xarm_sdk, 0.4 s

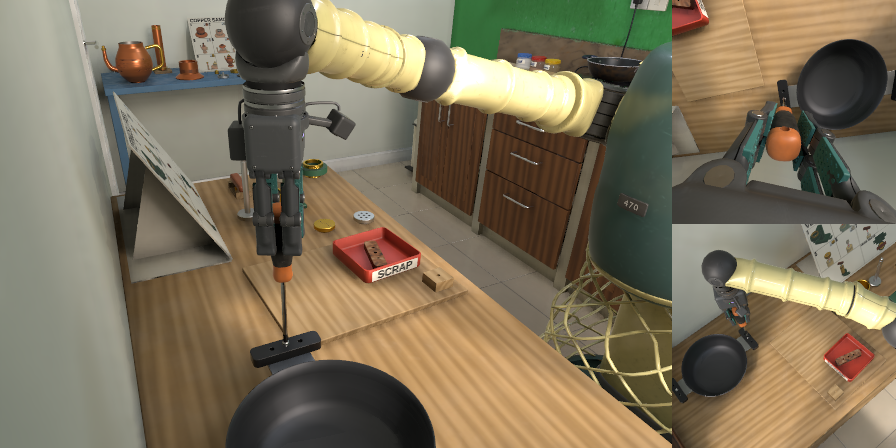R 940 77 250, 0 -1 -100, 41 91 -1, 31. Base. Camera 1088 576 531, -36 -81 -46, -92 40 0
arm.set_servo_cartesian([940.1, 76.8, 250.5, -179.6, 0.3, 156.0])
arm.set_gripper_position(234)
base.move(0.0, 0.0, 0.0)

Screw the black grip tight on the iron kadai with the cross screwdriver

arm.set_servo_cartesian([939.5, 77.9, 248.1, -179.5, 0.8, 112.0])
arm.set_gripper_position(160)
base.move(-0.2, 0.0, 0.0)
